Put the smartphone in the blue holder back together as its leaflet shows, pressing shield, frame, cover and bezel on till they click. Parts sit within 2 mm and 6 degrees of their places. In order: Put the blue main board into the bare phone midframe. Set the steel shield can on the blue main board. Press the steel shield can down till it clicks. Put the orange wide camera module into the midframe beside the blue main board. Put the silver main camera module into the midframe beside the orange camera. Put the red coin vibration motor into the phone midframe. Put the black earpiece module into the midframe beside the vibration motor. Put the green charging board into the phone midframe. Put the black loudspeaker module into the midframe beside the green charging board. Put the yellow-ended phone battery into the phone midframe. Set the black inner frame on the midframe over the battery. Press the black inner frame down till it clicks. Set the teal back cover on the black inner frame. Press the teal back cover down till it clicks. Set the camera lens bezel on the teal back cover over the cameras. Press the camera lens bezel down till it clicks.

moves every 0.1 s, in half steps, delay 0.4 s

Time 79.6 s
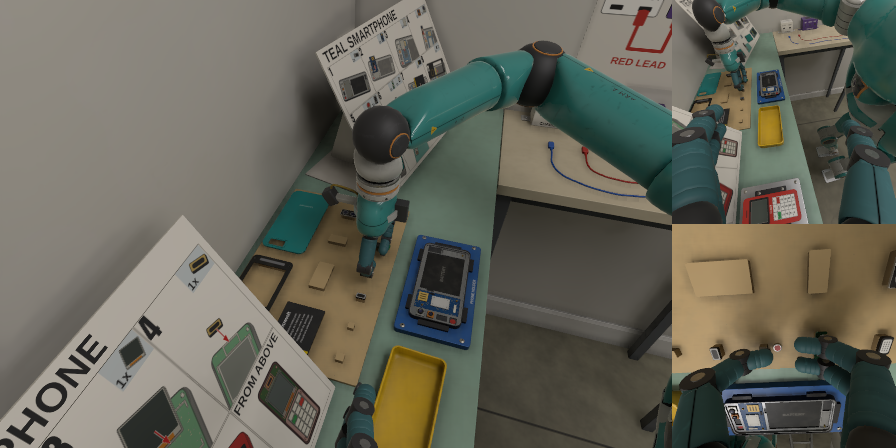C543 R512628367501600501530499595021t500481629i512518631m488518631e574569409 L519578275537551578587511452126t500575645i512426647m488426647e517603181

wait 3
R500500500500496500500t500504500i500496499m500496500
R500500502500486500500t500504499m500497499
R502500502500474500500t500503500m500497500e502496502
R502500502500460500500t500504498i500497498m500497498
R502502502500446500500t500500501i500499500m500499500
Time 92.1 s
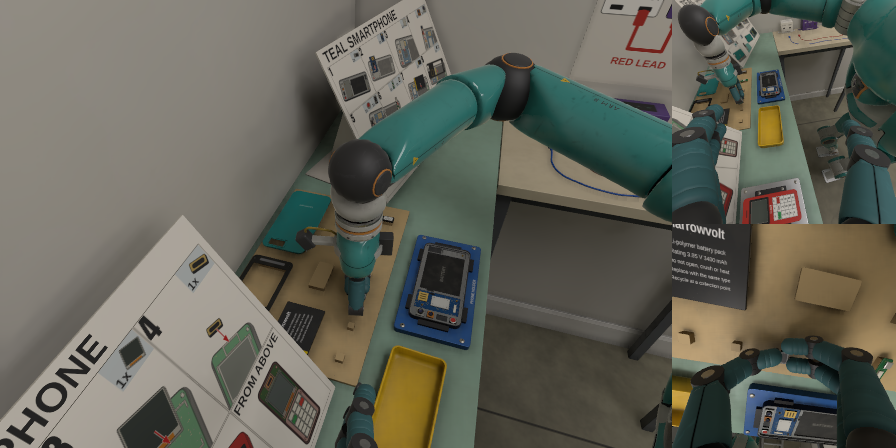C543 R505629350501600501505499600001t500489630i512506630m488509631e561569400 L519578275537551578587511452126t500575645i512426647m488426647e517603181

R599494465500502498500
R593508468500504498500e526486515
R568520477e517496512
R539524486
R517516494500502498500
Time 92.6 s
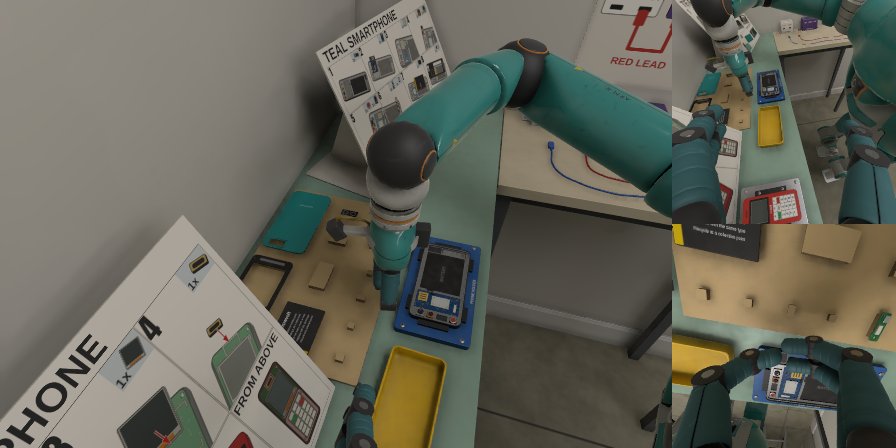C543 R518621345500600501506499600001t500489630i512506630m488509631e566565403 L519578275537551578587511452126t500575645i512426647m488426647e517603181

R506506497
hold
hold
hold
hold
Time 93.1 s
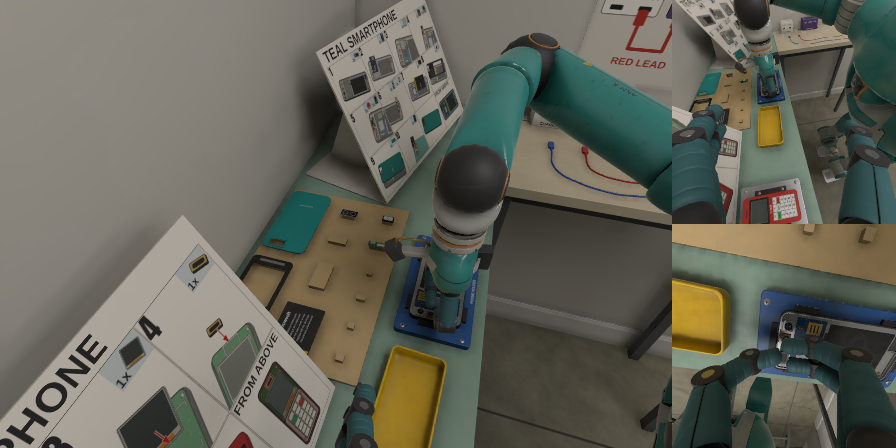C543 R534625340501600501509499600001t500489630i512506630m488510631e569565405 L519578275537551578587511452126t500575645i512426647m488426647e517603181

hold
R500506500
R500510502500502500500
R500512502
R498512500
R500508500
Rt500502499m500497499
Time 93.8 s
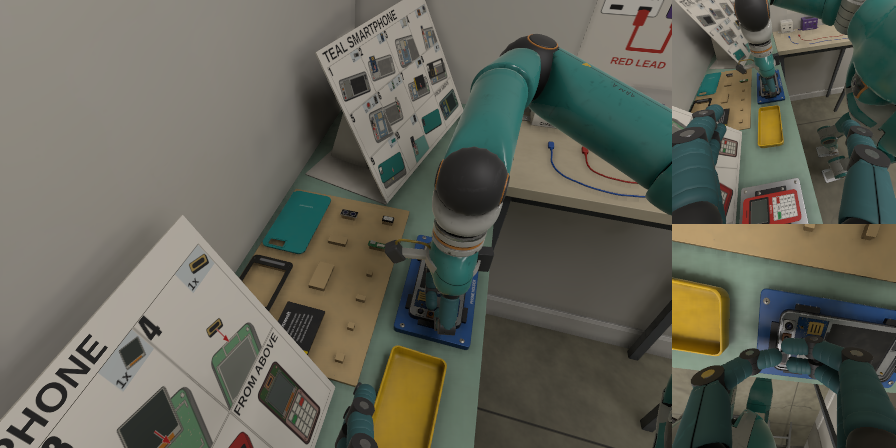C543 R534626340501600501509499600001t500489630i512506630m488510631e569565405 L519578275537551578587511452126t500575645i512426647m488426647e517603181

R500500500t500501500m500499500
Rt500499500i500501500m500501500
Rt500497500i500503500m500502500
Rt500496500i500504500m500504500
Rt500496500i500507501m500505500
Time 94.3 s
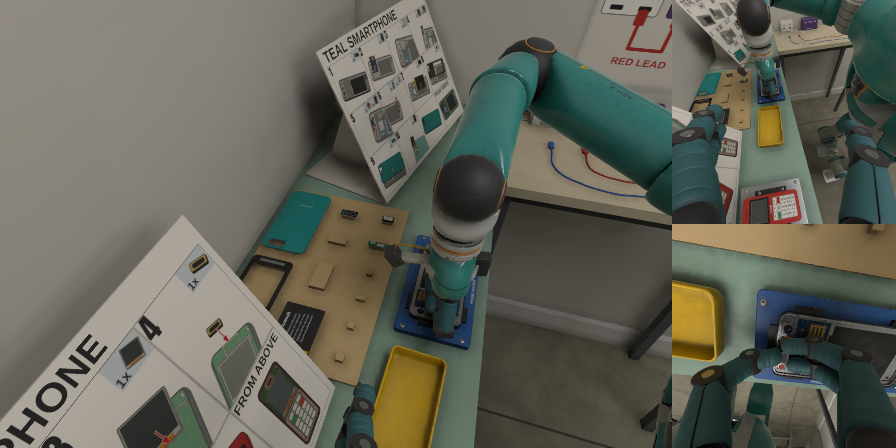C543 R534628340501600501510499600001t500490630i512506630m488510631e569566406 L519578275536551578587511452126t500575645i512426647m488426647e517603181

Ri500506501m500503499
hold
hold
Ri500501500
Ri500501500
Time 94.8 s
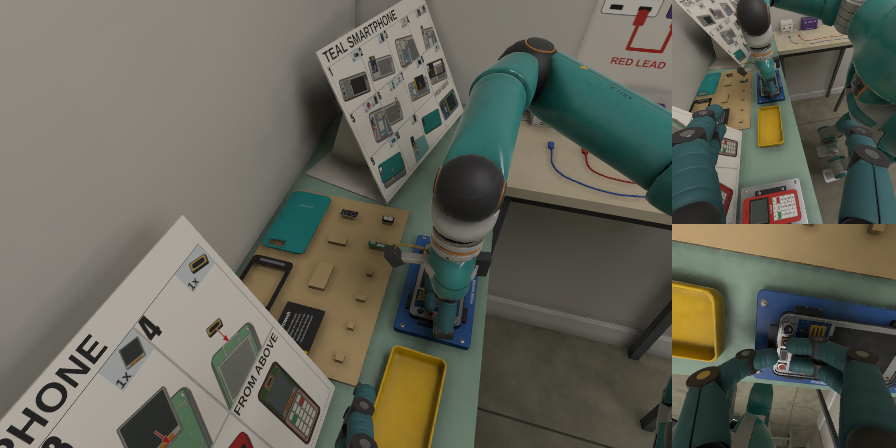C543 R534628340501600501510499600010t500485630i512511630m488514631e569566406 L519578275536551578587511452126t500575645i512426647m488426647e517603181

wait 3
R498488502
R495476509t500498500i500502500m500502500
R482472536500504500500
R469474566500508500500
R460482581500510500500
R459490585500510500500
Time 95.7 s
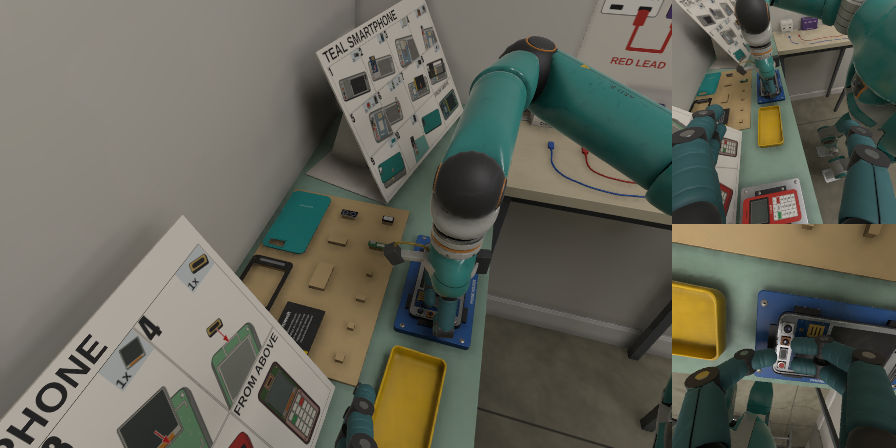C543 R533626340501600501510499600013t500484630i512514631m488514631e569566406 L519578275537551578587511452126t500575645i512426647m488426647e517603181

R457498585500510500500
R458504583500512502500e523496510
R462512576500512502500
R467518566502510502500
R477524545502510500500
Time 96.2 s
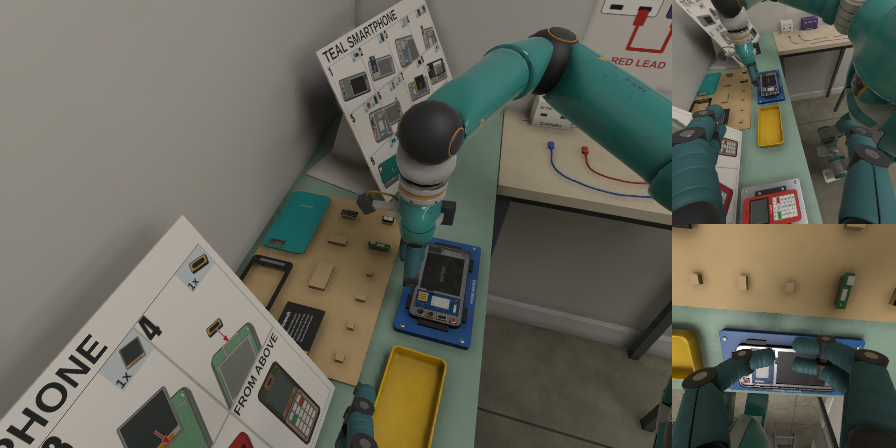C543 R524621359501600500518499598017t500483630i512516631m488516631e578564410 L519578275536551578587511452126t500575645i512426647m488426647e517603181

R486524524500510500500
R495514511
hold
hold
R500500498
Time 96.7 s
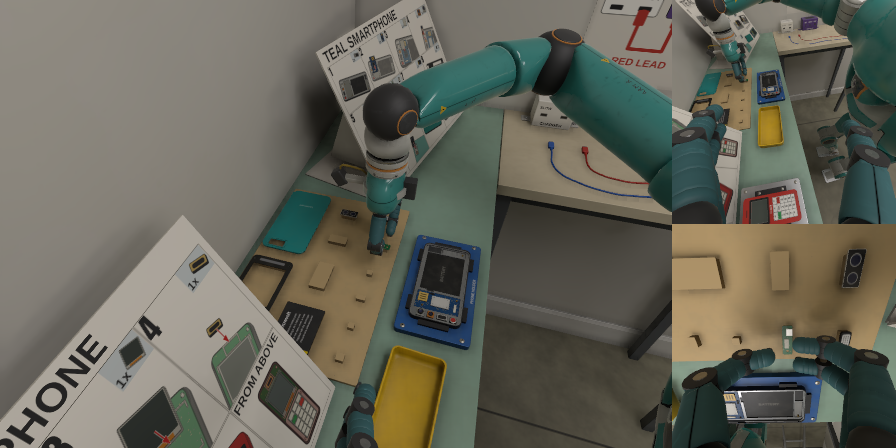C543 R515626376501600501528499596017t500483630i512516631m488516631e581566412 L519578275536551578587511452126t500575645i512426647m488426647e516603181

hold
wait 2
R500506500
R500512500
R500514500
R500514500
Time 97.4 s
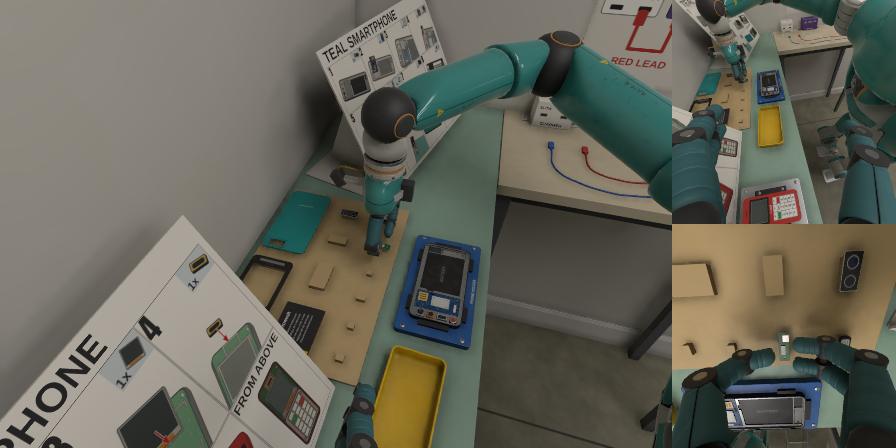C543 R515627377501600501529499596017t500483630i512516631m488516631e581566412 L519578275536551578587511452126t500575645i512426647m488426647e516603181

hold
hold
hold
Rt500506500i500495500m500495500
hold
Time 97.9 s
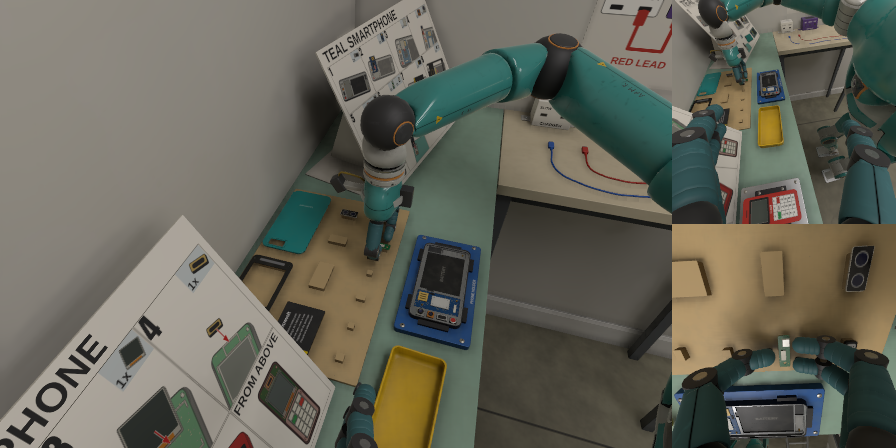C543 R515630377501600501529499596017t500483630i512516631m488516631e581567412 L519578275537551578587511452126t500575645i512426647m488426647e516603181

Rt500505500i500495500m500495500
Rt500504500i500495500m500495500
Rt500498500i500499500m500495500
Rt500500499i500499499m500499499
Rt500501498m500499498
Rt500503498i500497499m500498498
